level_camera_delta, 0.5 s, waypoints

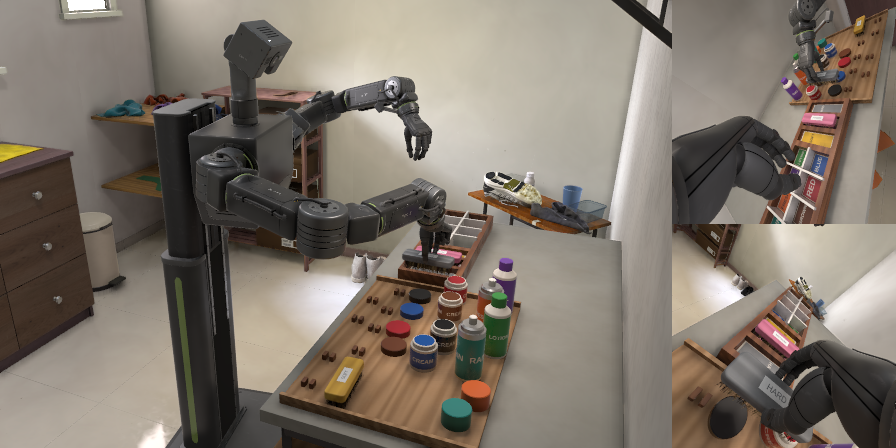R 225 608 1322, 0 100 0, 45 0 89, 36, tips 13 12 104, 20 61 105, 6 61 105, -8 35 47, -18 35 42. L 225 461 1681, 0 100 0, -52 0 86, 15, tips 13 -25 105, 20 -53 105, 5 -54 105, -9 -34 55, -18 -33 50. Base. Camera 734, 0 37 93, 100 0 0

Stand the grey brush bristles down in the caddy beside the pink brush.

R525531586500493500485t501521495i499490497m499489496r500499501l501499501 L500500500500500500501t499500499i500500500m500499500r500500499l500500500 B500500500
